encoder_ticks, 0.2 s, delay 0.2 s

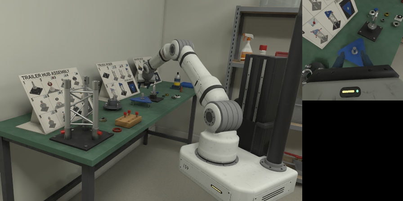R joints 99 53 63 -22 21 -152, -97 -831 145, -24 -67 -71, -94 33 0, 50. Torso joints 448. Base. Camera 764 584 490, -53 -81 -26, -84 53 7
3170,2647,2768,1798,2287,321,50,448,0,0,2048

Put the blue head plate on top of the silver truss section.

3173,2663,2754,1794,2281,324,50,448,0,0,2048
